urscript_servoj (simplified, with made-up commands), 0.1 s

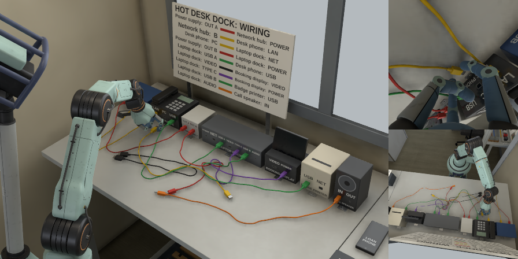R joints -28 23 84 -22 42 36, 586 255 18, 37 3 -93, 93 7 37, 37, tips 0 29 102, 23 10 147, -23 11 146. Torso joints 41. Base. Camera -506 -1006 1179, 59 56 -58, 65 -76 -7
servoj([-0.4935, 0.3954, 1.4656, -0.3800, 0.7398, 0.6271])
rq_move(188)
set_thumb([0.000, 0.029, 0.102])
set_index([0.023, 0.010, 0.147])
set_middle([-0.023, 0.011, 0.146])
set_torso([0.041])
set_base([0.000, 0.000, 0.0000])

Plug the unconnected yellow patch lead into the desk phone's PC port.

rq_move(198)
set_thumb([0.000, 0.029, 0.103])
set_index([0.019, 0.010, 0.147])
set_middle([-0.018, 0.010, 0.146])
